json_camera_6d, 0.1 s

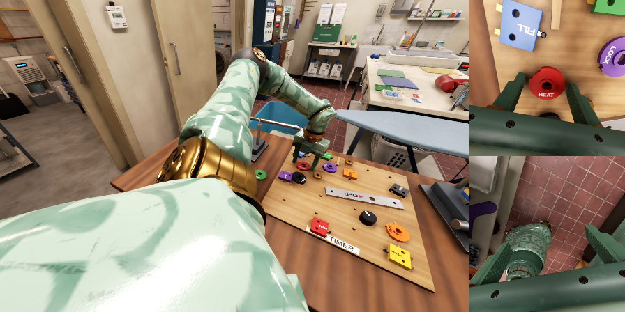R 389 437 -66, 0 78 62, 12 62 -78, 110. L 272 30 687, -1 79 62, 75 41 -52, 63. Base. Head 83 38. Camera 476, 0 -78 -62
{"right": {"position": [0.389, 0.437, -0.066], "rotation": [0.993, -0.074, 0.093, 0.119, 0.617, -0.778], "gripper": 0.110}, "left": {"position": [0.272, 0.030, 0.687], "rotation": [0.660, -0.461, 0.593, 0.751, 0.411, -0.516], "gripper": 0.063}, "base": [0.000, 0.000, 0.000], "head": [1.452, 0.670]}

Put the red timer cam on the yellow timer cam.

{"right": {"position": [0.389, 0.437, -0.066], "rotation": [0.993, -0.074, 0.093, 0.119, 0.617, -0.778], "gripper": 0.110}, "left": {"position": [0.272, 0.032, 0.688], "rotation": [0.660, -0.466, 0.590, 0.751, 0.406, -0.520], "gripper": 0.047}, "base": [0.000, 0.000, 0.000], "head": [1.451, 0.670]}
